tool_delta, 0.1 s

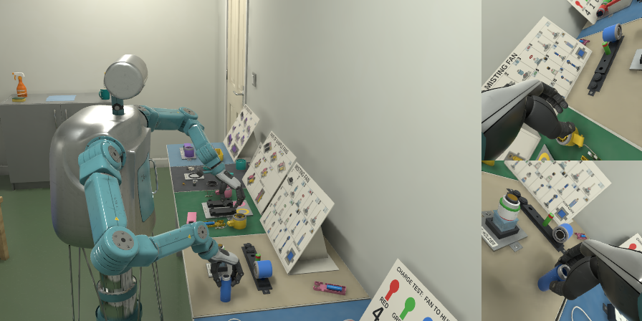R -31 856 1259, 0 100 -1, 94 0 34, 25, tips 15 27 124, 24 68 125, 6 67 125. L -24 786 1695, 0 100 0, -97 0 25, 30, tips 15 -24 125, 23 -69 125, 7 -69 125. Base. Camera 920, 1 34 94, 100 -2 0

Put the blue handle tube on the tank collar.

R501500490500500498485t501519494i498488497m500491496 L500500500500500500501t500500500i500500500m500499500
